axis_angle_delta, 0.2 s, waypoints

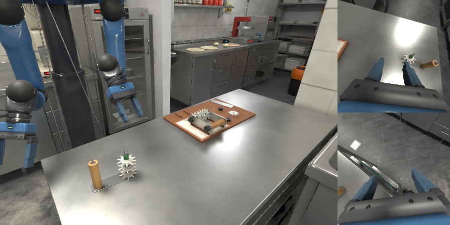R 397 -362 97, 35 -40 -85, -75 -66 0, 94. L 522 3 176, 67 -2 -74, -2 -100 1, 52. Base. Camera 1068 -339 509, -65 62 -45, 69 72 1

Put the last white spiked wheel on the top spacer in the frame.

right position: 0.0 0.0 0.0
left position: -0.2 5.6 0.4; rotation: 0.00 0.20 0.98 7.1
base: 0.0 0.0 0.0
